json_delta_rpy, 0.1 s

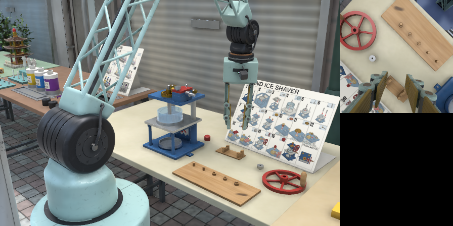R 10 -669 178, 2 1 -100, 82 57 2, 44. Base. Camera -679 415 686, 65 -68 -35, -73 -68 -3

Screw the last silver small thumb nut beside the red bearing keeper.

{"arm": {"position": {"x": -14.3, "y": -4.8, "z": -16.9}, "rotation": {"roll": 0.0, "pitch": 0.0, "yaw": 7.6}}}
